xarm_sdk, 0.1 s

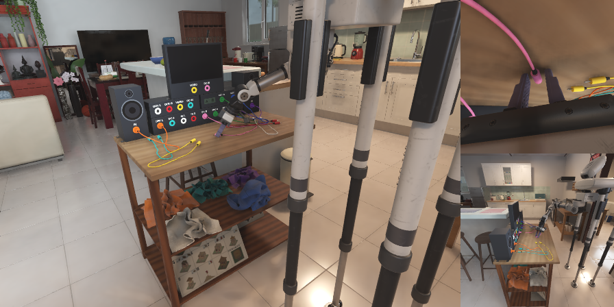R 703 56 816, 37 39 -84, -73 68 0, 25. Base. Camera -313 671 1209, 77 -51 -39, -57 -82 -5
arm.set_servo_cartesian([702.5, 56.0, 815.6, -179.7, 32.3, -132.6])
arm.set_gripper_position(196)
base.move(0.0, 0.0, 0.0)

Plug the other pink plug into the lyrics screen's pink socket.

arm.set_servo_cartesian([702.6, 55.8, 814.7, -179.6, 32.3, -132.6])
arm.set_gripper_position(25)
